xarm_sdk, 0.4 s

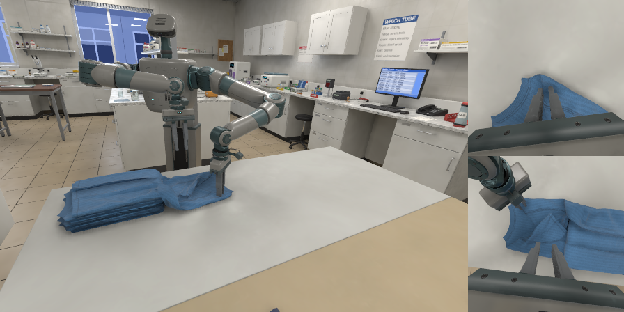R 470 241 197, 14 10 -98, 57 -82 0, 30. L 516 431 21, 0 0 -100, 99 -15 0, 15. Base. Camera 1359 625 555, -91 -15 -38, -18 98 4
right.set_servo_cartesian([470.1, 241.1, 196.6, 180.0, -10.0, 35.0])
right.set_gripper_position(199)
left.set_servo_cartesian([516.1, 431.1, 20.8, -180.0, 0.2, 81.5])
left.set_gripper_position(100)
base.move(0.0, 0.0, 0.0)

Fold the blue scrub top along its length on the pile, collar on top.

right.set_servo_cartesian([470.1, 241.0, 196.5, 179.9, -10.0, 35.0])
left.set_servo_cartesian([516.0, 430.7, 20.2, -180.0, 0.2, 81.4])
left.set_gripper_position(60)
base.move(-0.1, 0.1, 0.0)
